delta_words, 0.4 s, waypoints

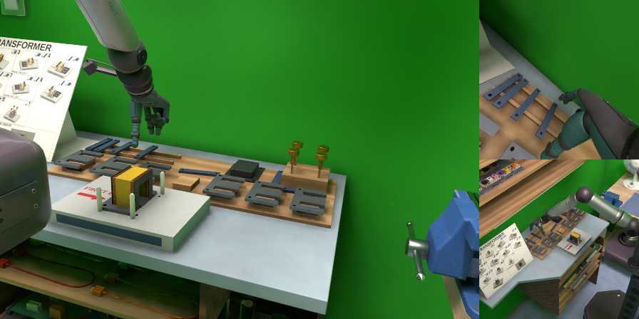R -213 293 924, 0 100 -1, 20 1 98, 96, tips 15 -12 123, 24 106 124, 7 106 125, -10 40 66, -21 39 59. Base. Camera 361, 2 34 94, 100 -6 0

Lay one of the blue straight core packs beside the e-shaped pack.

R left 5 down 14 away 7 tipaway 0t500499500i500500500m500500500r500500500l500500500 B500500500
